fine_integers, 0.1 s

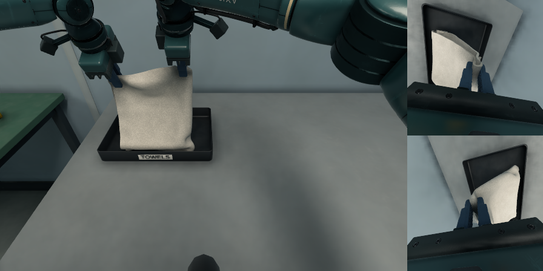R 610 52 1057, 46 0 -89, -89 -1 -46, 11. L 610 226 1027, 46 -1 -89, 89 1 46, 12. Base. Head 0 40. Camera 114 0 1253, 77 0 -64, 0 -100 0
61004,5223,105653,-19604,19476,-4719,1115,61047,22569,102672,19444,19566,4706,1188,0,0,0,5,6992

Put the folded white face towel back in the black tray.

62967,5223,104033,-19392,19263,-5028,852,63111,22670,101052,19232,19351,5012,906,5,-8,-3,5,6997
